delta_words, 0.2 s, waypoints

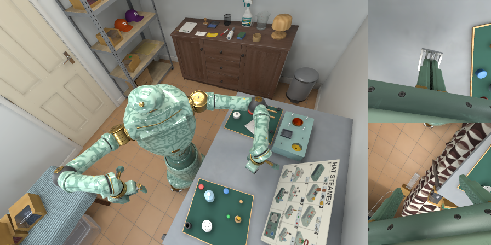R -398 791 161, 0 100 0, 94 0 35, 110. L 194 968 316, -1 100 0, -72 -1 -70, 3. Base. Camera 1072, -16 81 56, 98 19 0

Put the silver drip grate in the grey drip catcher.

R right 0 tipaway 0 L right 40 up 7 away 34 ccw 2 close 2 B500500500
